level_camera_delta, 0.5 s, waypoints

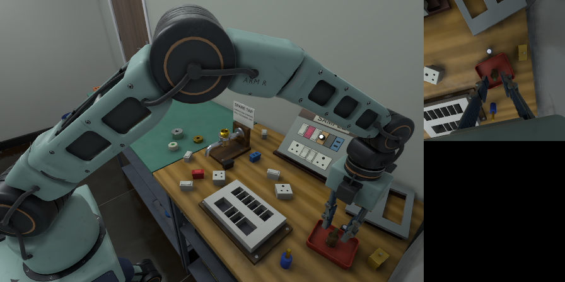R 288 485 329, 0 100 -1, 61 -1 -79, 34. Base. Camera 560, -2 55 83, 100 4 0

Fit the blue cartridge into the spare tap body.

R435456477500500500499
